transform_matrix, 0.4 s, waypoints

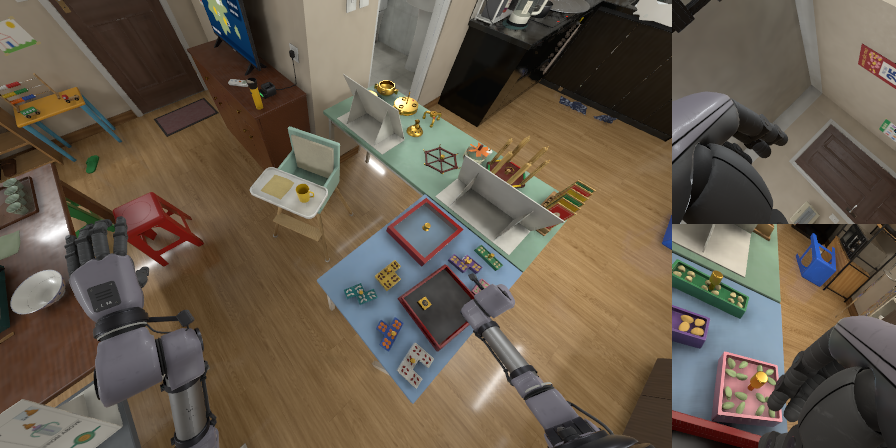R 253 -593 98, 0 -2 -100, 6 -100 2, 17, tips 15 30 124, 22 62 126, 5 63 125, -11 40 66, -27 37 59. L 482 344 550, 82 33 -46, -51 6 -86, 96, tips 15 12 123, 26 -105 124, 5 -106 125, -16 -106 122, -40 -102 103. Base. Camera 223 -15 963, 47 -11 -88, -23 -97 0
right matrix: 0.998 0.064 0.002 0.253 0.064 -0.998 -0.023 -0.593 0.001 0.023 -1.000 0.098; gripper: 0.017; thumb: 0.015 0.030 0.124; index: 0.022 0.062 0.126; middle: 0.005 0.063 0.125; ring: -0.011 0.040 0.066; little: -0.027 0.037 0.059
left matrix: 0.252 -0.508 0.824 0.482 -0.943 0.065 0.328 0.344 -0.220 -0.859 -0.463 0.550; gripper: 0.096; thumb: 0.015 0.012 0.123; index: 0.026 -0.105 0.124; middle: 0.005 -0.106 0.125; ring: -0.016 -0.106 0.122; little: -0.040 -0.102 0.103
base: 0.000 0.000 0.000

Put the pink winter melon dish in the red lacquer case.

right matrix: 1.000 0.005 -0.002 0.274 0.005 -1.000 -0.003 -0.660 -0.002 0.003 -1.000 0.069; gripper: 0.029; thumb: 0.015 0.025 0.125; index: 0.022 0.069 0.125; middle: 0.005 0.069 0.125; ring: -0.011 0.040 0.067
left matrix: 0.252 -0.510 0.822 0.483 -0.942 0.064 0.328 0.344 -0.220 -0.858 -0.465 0.549
